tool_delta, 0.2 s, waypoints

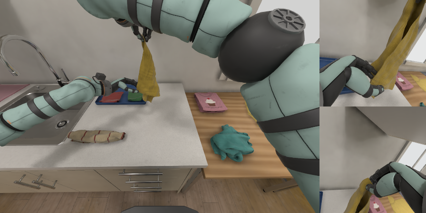R -59 84 448, 0 87 50, 65 -38 66, 0, tips 14 38 103, 18 47 105, 4 47 104. L -103 272 414, 91 41 -1, -1 0 -100, 28, tips 13 -19 104, 18 -59 105, 3 -60 105. Base. Head 0 35. Camera 1365, 0 68 73, 100 0 0

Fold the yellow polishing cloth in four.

R501500500499500500501t501510496i499492497m499498499 L500500504501500500499t500500500i500500500m500500500 B500500500
